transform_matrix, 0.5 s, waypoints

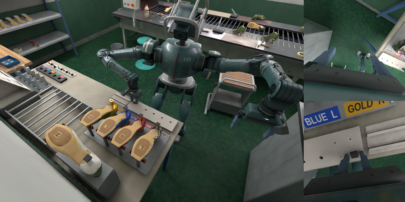R 314 -229 835, 0 0 -100, -20 -98 0, 32. L 535 393 1127, 0 0 -100, 0 -100 0, 110. Base. Camera 970 127 1620, -65 -22 -72, -35 94 3
right matrix: 0.980 -0.198 -0.005 0.314 -0.198 -0.980 0.002 -0.229 -0.005 -0.001 -1.000 0.835; gripper: 0.032
left matrix: 1.000 0.001 0.000 0.535 0.001 -1.000 -0.001 0.393 0.000 0.001 -1.000 1.127; gripper: 0.110
base: 0.000 0.000 0.000

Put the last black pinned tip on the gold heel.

right matrix: 0.980 -0.198 -0.004 0.314 -0.198 -0.980 0.002 -0.229 -0.004 -0.002 -1.000 0.831; gripper: 0.000
